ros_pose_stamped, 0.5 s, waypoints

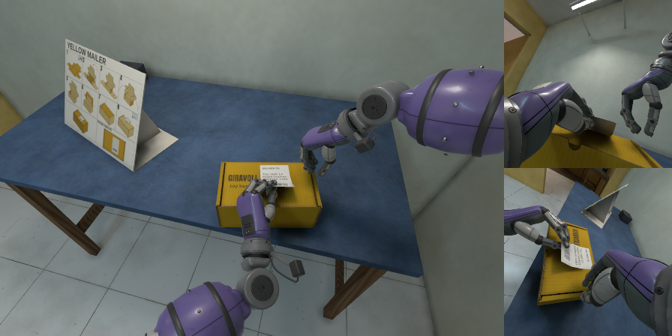R 539 -156 142, -8 -12 -99, 55 83 -14, 10, tips 15 34 125, 21 59 126, 4 60 126, -12 60 122. L 495 -47 129, 86 -44 -26, -49 -56 -67, 0, tips 15 -44 124, 22 -51 125, 4 -52 124, -12 -48 122. Base. Head 0 48. Camera 139 0 590, 67 0 -74, 0 -100 0
right_pose: {position: {x: 0.5386, y: -0.1558, z: 0.1418}, orientation: {x: -0.287, y: -0.956, z: 0.067, w: 0.020}}
right_gripper: {position: 0.0101}
right_thumb: {thumb_x: 0.0147, thumb_y: 0.0344, thumb_z: 0.1246}
right_index: {index_x: 0.0207, index_y: 0.0594, index_z: 0.1255}
right_middle: {middle_x: 0.0042, middle_y: 0.0596, middle_z: 0.1256}
right_ring: {ring_x: -0.0125, ring_y: 0.0605, ring_z: 0.1219}
left_pose: {position: {x: 0.4947, y: -0.0466, z: 0.1293}, orientation: {x: -0.646, y: 0.463, z: -0.600, w: 0.089}}
left_gripper: {position: 0.0000}
left_thumb: {thumb_x: 0.0149, thumb_y: -0.0437, thumb_z: 0.1238}
left_index: {index_x: 0.0220, index_y: -0.0515, index_z: 0.1252}
left_middle: {middle_x: 0.0038, middle_y: -0.0517, middle_z: 0.1237}
left_ring: {ring_x: -0.0122, ring_y: -0.0482, ring_z: 0.1216}
base: {forward: 0.0000, left: 0.0000, turn_left: 0.000}
head: {pan: 0.001, tilt: 0.836}

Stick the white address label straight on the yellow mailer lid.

right_pose: {position: {x: 0.5583, y: -0.0941, z: 0.1366}, orientation: {x: -0.263, y: -0.962, z: 0.067, w: 0.019}}
right_gripper: {position: 0.0105}
right_thumb: {thumb_x: 0.0155, thumb_y: 0.0340, thumb_z: 0.1246}
right_index: {index_x: 0.0207, index_y: 0.0602, index_z: 0.1256}
right_middle: {middle_x: 0.0041, middle_y: 0.0602, middle_z: 0.1257}
left_pose: {position: {x: 0.4934, y: -0.0470, z: 0.1293}, orientation: {x: -0.645, y: 0.463, z: -0.603, w: 0.084}}
left_thumb: {thumb_x: 0.0170, thumb_y: -0.0609, thumb_z: 0.1167}
left_index: {index_x: 0.0200, index_y: -0.0393, index_z: 0.1199}
left_middle: {middle_x: 0.0045, middle_y: -0.0462, middle_z: 0.1211}
left_ring: {ring_x: -0.0122, ring_y: -0.0481, ring_z: 0.1216}
base: {forward: 0.0000, left: 0.0001, turn_left: 0.000}
